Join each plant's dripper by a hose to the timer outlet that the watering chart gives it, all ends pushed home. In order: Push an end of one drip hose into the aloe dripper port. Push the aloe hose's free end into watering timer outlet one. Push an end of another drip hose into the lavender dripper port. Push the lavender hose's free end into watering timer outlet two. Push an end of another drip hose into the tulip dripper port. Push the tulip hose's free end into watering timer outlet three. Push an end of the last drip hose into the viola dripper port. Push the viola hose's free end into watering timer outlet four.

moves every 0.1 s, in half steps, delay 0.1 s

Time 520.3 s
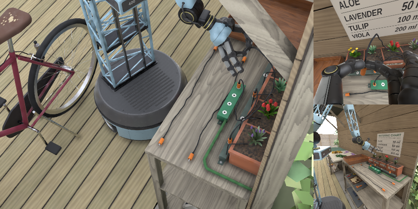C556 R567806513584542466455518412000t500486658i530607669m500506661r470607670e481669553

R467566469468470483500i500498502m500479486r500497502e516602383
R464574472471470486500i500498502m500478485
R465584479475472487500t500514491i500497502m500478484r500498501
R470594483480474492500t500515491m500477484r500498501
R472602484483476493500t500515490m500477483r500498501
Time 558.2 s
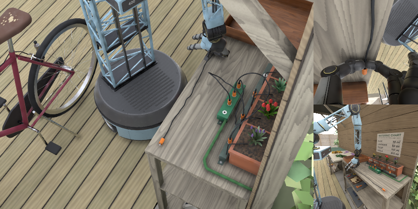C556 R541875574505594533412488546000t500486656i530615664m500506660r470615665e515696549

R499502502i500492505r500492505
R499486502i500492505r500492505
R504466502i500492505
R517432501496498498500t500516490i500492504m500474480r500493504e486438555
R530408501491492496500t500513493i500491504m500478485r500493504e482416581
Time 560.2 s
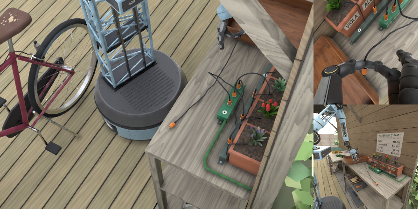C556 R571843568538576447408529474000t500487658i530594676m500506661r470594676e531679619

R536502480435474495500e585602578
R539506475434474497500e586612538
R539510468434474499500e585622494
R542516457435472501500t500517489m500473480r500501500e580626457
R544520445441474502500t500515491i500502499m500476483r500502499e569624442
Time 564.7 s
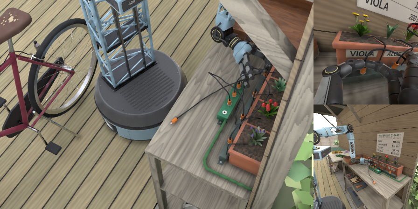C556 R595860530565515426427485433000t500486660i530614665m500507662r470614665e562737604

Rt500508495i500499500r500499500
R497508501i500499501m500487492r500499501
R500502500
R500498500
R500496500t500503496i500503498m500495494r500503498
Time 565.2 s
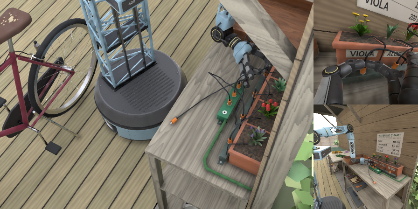C556 R595859530565515426427485433000t500486660i530614666m500506662r470614666e562736604

R499496502t500496498i500508494m500507497r500508494e501498509
R496492509t500491499i500510491m500514498r500510491
R494488519t500491499i500508493m500515499r500508493
R492486525m500510501
R488484534t500497500m500503501
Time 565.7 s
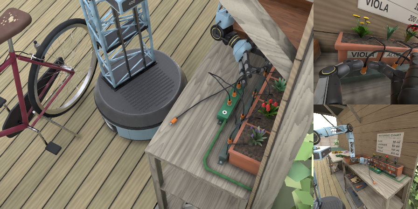C556 R594858533565515426427485433017t500479658i530623658m500519659r470623658e562734607

R480474559
R467460579e491460553
R449448587e486452559
R430444575500500504500e480440548
R418448546506498518500e467416521
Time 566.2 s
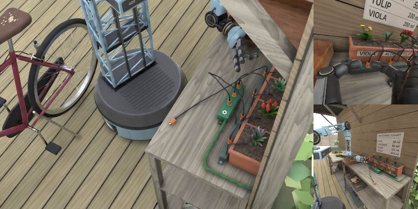C556 R585848550565516426427485433020t500477658i530625657m500520660r470625657e559722618

R419456518511494531500e455396505
R432468496517492537500e444386500
R447476487519490543500e432384487
R455482484520488545500e420382469
R455484479520488545500
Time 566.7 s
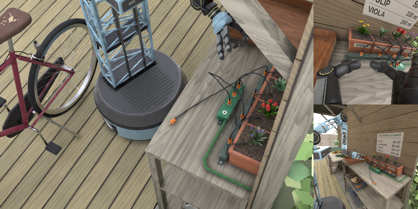C556 R568840553561544434439473426020t500477658i530625657m500520660r470625657e544694617

R456486475522488546500
R456488471524486547500
R455488468524484547500
R453490463523482549500
R453492461523480549500
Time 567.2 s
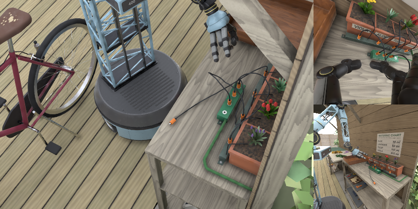C556 R556838547544576452462468413020t500477658i530625657m500520660r470625657e520671605

R454492459524482547500
R457494458522484541500
R462496461519484534500
R464498461516484530500
R462500461515486528500
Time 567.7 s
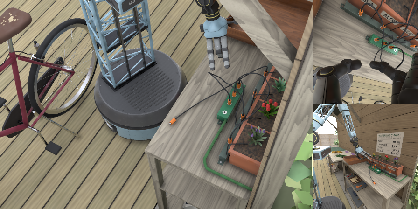C556 R544837538520594473487475404020t500477658i530625657m500520660r470625657e505664589

R460502460515484528500
R452506448517480533500e476512432
R441508434518476535500e486522429
R431512426516472535500e491528427
R423516419512470533500e496532431
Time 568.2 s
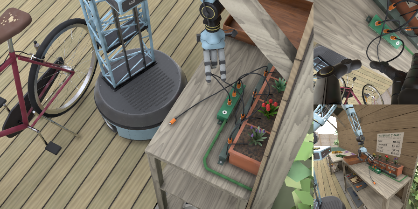C556 R530838525496599487511488401020t500477658i530625657m500520660r470625657e498667571

R419522413507470529500
R420526411502472522500
R420532411496474516500
R421536413493476512500
R425546415488478508500
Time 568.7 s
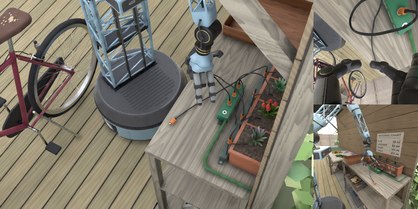C556 R509845502478597487538496407020t500477658i530625657m500520660r470625657e498676556

R429554416485482505500
R439564427484486502500
R454568444487490501500
R474558468
R490538487
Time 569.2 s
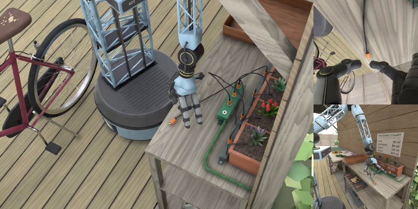C556 R493860483477594476550490414020t500477658i530625657m500520660r470625657e507690546

R499518497
hold
hold
hold
R501510498501490498500
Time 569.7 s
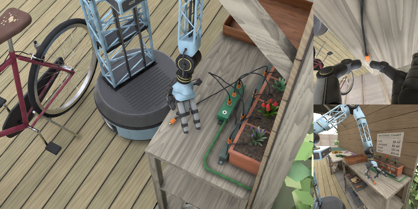C556 R492864483478594475550489414020t500477658i530625657m500520660r470625657e509692546

R502522496499480497500
R502538494499468497500
R505550498498462499500
R503548497498472499500
R502538496t500503500m500498500
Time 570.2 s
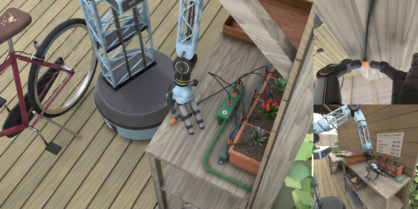C556 R493872482485594470568488428020t500477658i530625657m500520660r470625657e516701545

R499518497t500507500m500495500
R500508500t500505501m500495500
Rm500495500
Rt500502502m500495500
Rm500495500
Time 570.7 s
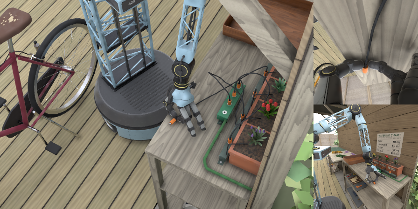C556 R493875481486594469570488430009t500483656i530625657m500515660r470625657e517703544

Rt500502501m500494499
Rt500503501m500494500
Rt500503501m500495500
Rt500498501m500495500
Rt500502499i500499501m500493496r500499501
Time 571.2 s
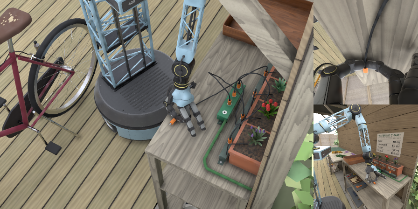C556 R493875481486594469570487430000t500485657i530625657m500509661r470625657e517703544

R503506499t500509495i500493506m500483488r500494505
Rt500516491m500475481r500493506
Rt500518490i500492506m500473479r500492506
Ri500492506r500492506
Ri500492506m500473480r500492506
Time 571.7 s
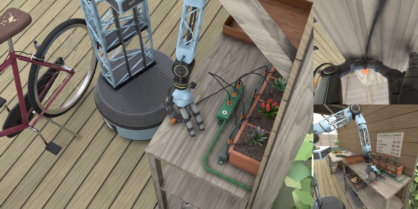C556 R493875481486594469570487430000t500486656i530617663m500506659r470617663e517703544

Ri500492505r500492505
Rt500517490i500492505r500492505
Ri500492505m500473479r500492505
Ri500492505r500492505
Ri500492505m500472479r500492505
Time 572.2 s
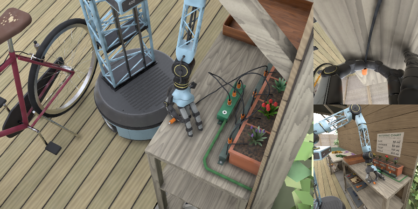C556 R493875481487594469570487430000t500487657i530609669m500506660r470605671e518703544

Ri500492505m500473480r500492504
Rt500516490i500492505m500474480
Rt500516491i500492505m500475482r500497501
Rt500515492i500493504m500476483r500500499
Ri500495503m500477484r500502499
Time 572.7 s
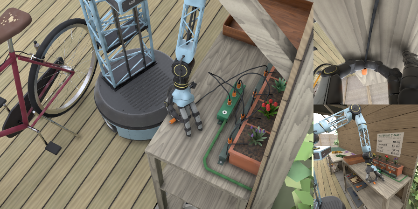C556 R494875481487594469570486430000t500487657i530607670m500506660r470596676e518703545

Rt500515491i500496502m500476482r500503499
Ri500496502m500475482
R500504500t500516490m500475481
R500492500i500494503m500474480r500499500
R502474501502500501500t500517490i500493504
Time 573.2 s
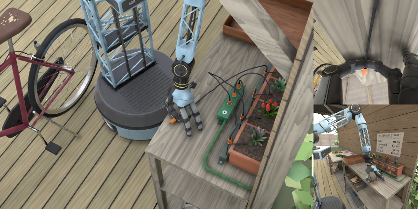C556 R494875481487594469570486430000t500487657i530606671m500506661r470599675e517703545

R507442503500502496500t500516490i500493504m500474481r500498501
R516418502496502488500t500514492i500493503m500477484r500497501
R523418503491504468500t500516490m500474481
R524434504487506447500t500518488m500471477r500498501e430436506
R523450503487506436500i500498501e423458481
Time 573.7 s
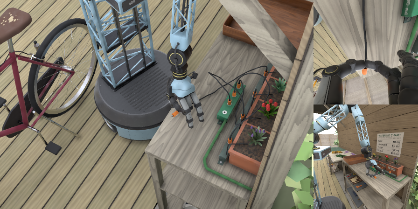C556 R499857482506593464563468429000t500487658i530596676m500506661r470595676e504686549

R524462504489504433500e415480459
R523470501493500434500e420502443
R523476501496498436500e422520431
R525478502501496435500t500518488e418532421
R525484502504492437500m500471477e412546414
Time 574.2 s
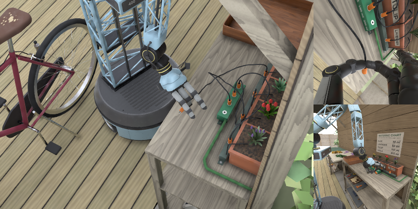C556 R507849482553574458534436431000t500488658i530594676m500507661r470595676e485686536

R528486501509490437500t500517489i500501499m500472479e409560411
R537486500516488431500t500516489i500502499m500473480r500502499e408576408
R541486500525486430500t500517489i500503499m500472479e413588412
R544492499536486433500t500517488m500471478e423592420
R548494498545488438500t500518487m500471477e439592432
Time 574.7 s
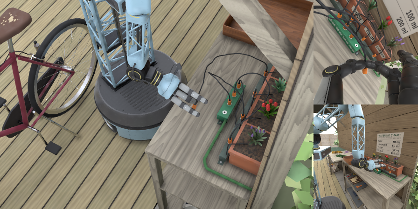C556 R517844482589538474503438421000t500488659i530597675m500507662r470596675e465703516

R554500501553492446500i500499500m500470477
R558504500560496455500t500519487m500470476r500499500
R563510500565500464500i500498501r500499501
R569518500561504473500r500499501
R574532498545506484500r500499501
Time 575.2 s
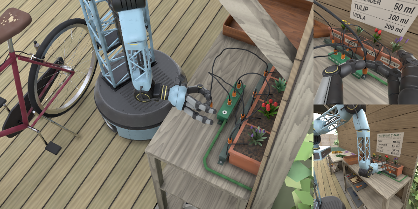C556 R533845482598513488489488401000t500488659i530596676m500507662r470596676e459721506

R571538497530506491500
R553536498i500499500r500499500
R529526499
R512512498
Rt500518487m500470477
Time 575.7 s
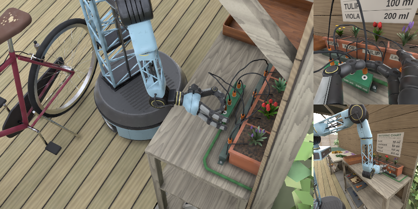C556 R545852482599511487487501401000t500488659i530594676m500507662r470595676e463730503

R500500500t500515490i500498501m500475482r500497501
Rt500512492i500494502m500480486r500494502
R500502500t500510494i500496502m500483489r500496502
R496510500i500499500r500500501
R492518503i500503499r500503499
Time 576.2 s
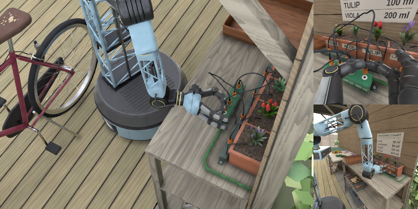C556 R545853482599511487487501401000t500487659i530590678m500507662r470591678e463731503

R495518502
R503512499i500503499r500502499
R507510499
R506508500
R502506501t500511493m500482488
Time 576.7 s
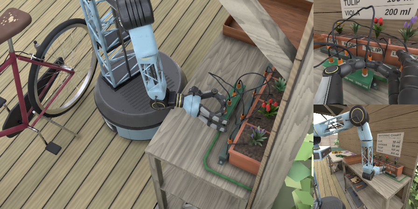C556 R545856482599511487487501401000t500487659i530594677m500507662r470594677e463734502

Rt500513491m500479485r500501500
Rt500515490i500501500m500476483
Rt500516488m500474480
Rt500518487m500471478
R498504499t500520486m500469475
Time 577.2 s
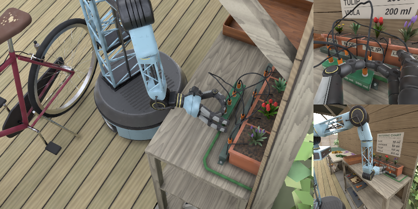C556 R545856482599511487487501401000t500487659i530595676m500507662r470595677e464734502

R499506497
R499510497
R499516497
R499520497
R498522499
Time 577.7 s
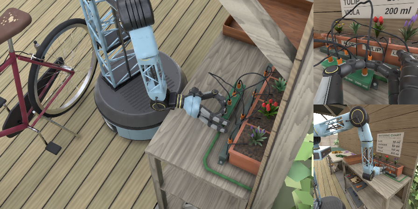C556 R545857481599510487487501401000t500487659i530595676m500507662r470595677e464736502

R498520499
R497516501
hold
hold
R500508500
R500502500t500519486m500470476
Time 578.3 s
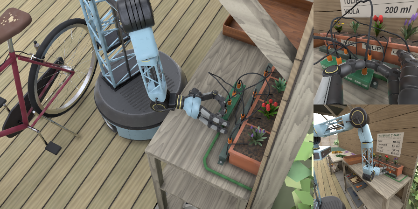C556 R545858481599510487487501401000t500487659i530595676m500507662r470595677e464736502

R500500500t500513490i500508496m500479483r500507496
R497498501500502500500t500500497i500517491m500498494r500521488
R491494501t500491500i500528482m500512498r500521487
R482488501t500503499m500501499r500516489
R472486504t500501500i500512491m500504501r500507494
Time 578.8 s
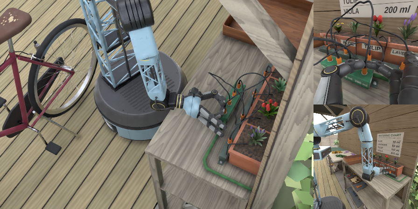C556 R543857481598511486486501401006t500483658i530620662m500513659r470614666e462734502

R467486506t500499500i500505495m500503501r500507494
R446482510t500493500m500508500
R423474514t500489500i500503497m500510500
R405464519t500490500m500510500
R401458524r500505496
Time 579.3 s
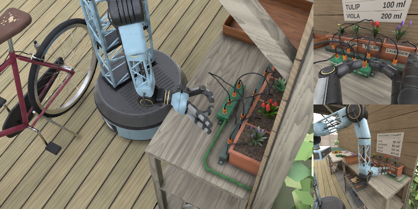C556 R527851484598511485485501401021t500477658i530621660m500521660r470616665e453727503

R407456526
R418458527t500498500i500504496r500505495e462460513
R441468521i500504496r500505496
R466480514r500505496
R485490505r500508493
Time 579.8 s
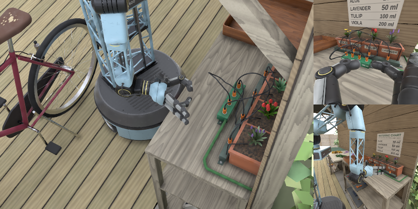C556 R509841490598511485485501401028t500474658i530622659m500525660r470620661e444718506

R495496502r500505496
hold
hold
hold
hold
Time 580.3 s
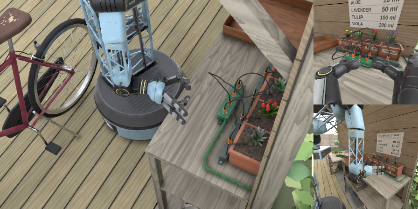C556 R508841490598511486486501401028t500473658i530622659m500525660r470625657e444718506

hold
hold
hold
hold
hold
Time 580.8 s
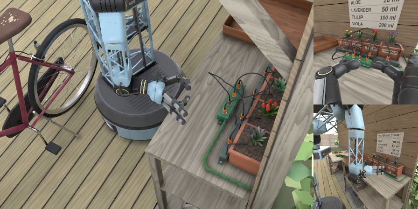C556 R508841490598511486486501401028t500473658i530622659m500525660r470625657e444718506

done
